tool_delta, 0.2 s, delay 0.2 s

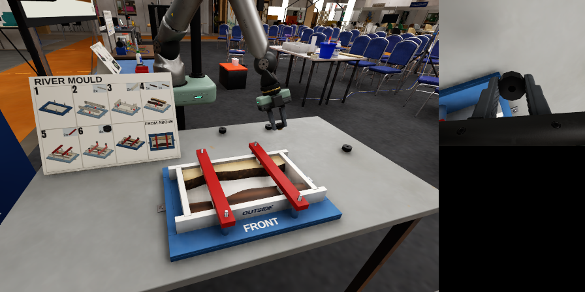R 231 338 692, 33 92 -22, 94 -28 20, 31. Base. Camera 437, 1 53 85, 100 -3 0

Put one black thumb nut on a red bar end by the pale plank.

R450445483513513455469 B500500500
